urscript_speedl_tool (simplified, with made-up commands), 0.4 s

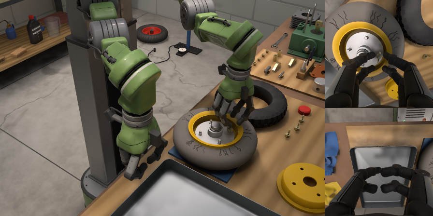R -47 588 533, 1 100 1, 58 -1 82, 0, tips 0 0 147, 18 11 108, -18 11 108, -18 -11 108. L 201 640 777, 0 100 0, 93 0 36, 16, tips 19 16 147, 18 -16 147, -18 -16 147, -18 16 146. Base. Camera 1566, 0 61 79, 100 0 0

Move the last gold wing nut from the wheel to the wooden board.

right: speedl(in_tool([0.000, 0.000, 0.000, 0.00, 0.00, 0.00]), a=5)
right: rq_move(255)
right: set_thumb([0.000, 0.000, 0.000])
right: set_index([0.000, 0.000, 0.000])
right: set_middle([0.000, 0.000, 0.000])
right: set_ring([0.000, 0.000, 0.000])
left: speedl(in_tool([0.000, -0.001, 0.047, 0.00, 0.01, 0.40]), a=5)
left: rq_move(227)
left: set_thumb([0.000, -0.003, 0.000])
left: set_index([0.000, 0.003, 0.001])
left: set_middle([0.000, 0.004, 0.000])
left: set_ring([0.000, -0.002, 0.002])
set_base([0.000, 0.000, 0.000])
